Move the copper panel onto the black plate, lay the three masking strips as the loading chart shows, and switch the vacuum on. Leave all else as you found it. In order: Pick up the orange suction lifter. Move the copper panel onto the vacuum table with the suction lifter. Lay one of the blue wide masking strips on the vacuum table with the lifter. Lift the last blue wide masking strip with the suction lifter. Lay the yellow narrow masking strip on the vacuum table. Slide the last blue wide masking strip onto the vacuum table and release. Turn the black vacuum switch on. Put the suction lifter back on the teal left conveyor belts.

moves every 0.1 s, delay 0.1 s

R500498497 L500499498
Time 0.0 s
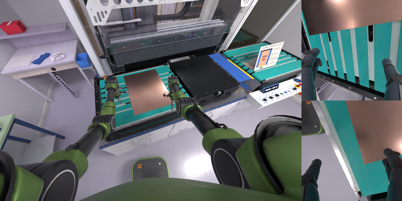C556 R551709387500600500488500599126t500425646i512574647m488574647e553623323 L428696397494588547510548413126t500575645i512426647m488426647e440633300

hold
hold
hold
L500499499
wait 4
R501499498501501500500t500501500i500499500m500499500 L498499498501499500500t500499500i500501500m500501500
R504501500504503502500t500505500i500495500m500495500 L490499497504496500500t500491500i500509500m500509500
R509505502508506503500 L478499495507492500500t500488500i500512500m500512500
R516508505514511506500t500504500i500496500m500496500 L463499492512486500500t500489500i500511500m500511500
R521508506519515508500t500504500i500496500m500496500 L450497488516480500500t500489500i500511500m500511500
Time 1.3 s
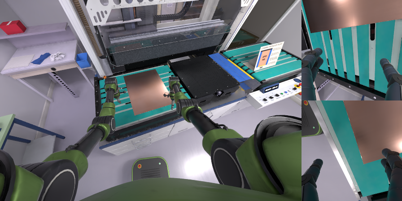C556 R553710388498600505493495600122t500430646i512569647m488569647e556628318 L424696397492586551515552416113t500566646i512436647m488436647e438637296

R527505505523519510500t500504500i500496500m500496500 L439495482520475500500t500489500i500511500m500511500
R531499502525522511500t500504500i500496500m500496500 L432491476522472500500t500489500i500511500m500511500
R533491497526524511500t500504500i500496500m500496500 L429487469523470500500t500489500i500511500m500511500
R534483492527525512500t500504500i500496500m500496500 L430483464524469500500t500489500i500511500m500511500
